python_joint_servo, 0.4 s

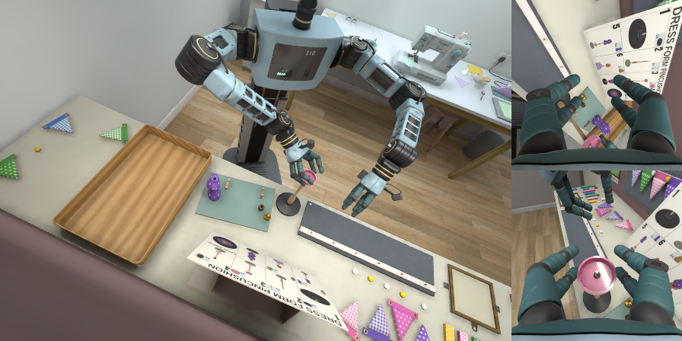R joints 114 31 -131 122 8 -37 -161, 518 14 277, 68 56 -48, 63 -77 1, 47, tips 19 -32 131, 19 31 131, -19 35 131, -19 -35 131. L joints 84 41 -83 81 -89 53 -13, 645 117 282, 43 -47 -77, 47 -61 64, 44, tips 18 30 131, 19 -31 131, -19 -30 131, -19 30 131. Torso joints 777. Base. Camera 865 -350 937, -49 21 -85, 14 98 16
right.servo_j([1.995, 0.534, -2.279, 2.131, 0.146, -0.650, -2.808])
right.gripper.move(0.047)
right.move_thumb(0.019, -0.032, 0.131)
right.move_index(0.019, 0.031, 0.131)
right.move_middle(-0.019, 0.035, 0.131)
right.move_ring(-0.019, -0.035, 0.131)
left.servo_j([1.462, 0.714, -1.449, 1.419, -1.558, 0.917, -0.228])
left.gripper.move(0.044)
left.move_thumb(0.018, 0.030, 0.131)
left.move_index(0.019, -0.031, 0.131)
left.move_middle(-0.019, -0.030, 0.131)
left.move_ring(-0.019, 0.030, 0.131)
torso.move(0.777)
base.move(0.000, 0.000, 0.000)

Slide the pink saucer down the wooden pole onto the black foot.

right.servo_j([1.763, 0.511, -2.278, 2.031, -0.077, -0.699, -2.748])
right.move_index(0.019, 0.032, 0.131)
right.move_middle(-0.019, 0.006, 0.124)
right.move_ring(-0.019, -0.007, 0.124)
left.gripper.move(0.045)
left.move_ring(-0.019, 0.031, 0.131)
